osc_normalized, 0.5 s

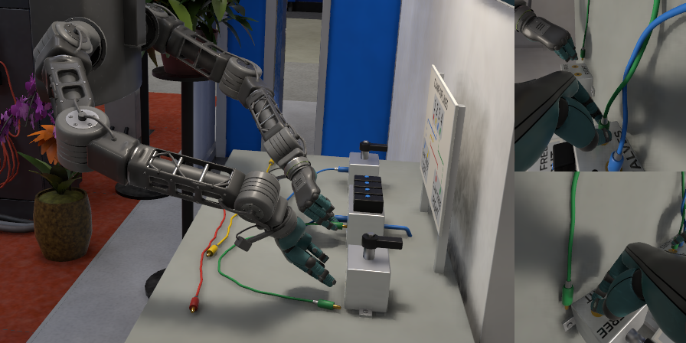R 688 -467 894, 83 -16 -54, -19 82 -54, 0, tips 14 38 124, 18 49 125, 6 43 72, -10 41 64. L 661 -197 895, 77 3 -63, -1 100 4, 2, tips 16 -35 124, 16 -59 125, 6 -45 62, -10 -43 56. Base. Camera 816 -1644 1518, -21 92 -33, 97 24 3

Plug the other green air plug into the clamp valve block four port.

[-0.041, -0.054, 0.068, 0.324, -0.011, -0.106, 0.69, -0.002, -0.103, 0.006, -0.020, 0.123, 0.009, 0.000, 0.000, 0.014, 0.000, 0.000, 0.009, 0.000, 0.000, 0.000, 0.000, 0.000, 0.000, 1.00, 0.000, 0.000, 0.000, 0.000, 0.000, 0.000, 0.000, 0.000, 0.000, 0.000, 0.000, 0.000, 0.000, 0.000, 0.000]
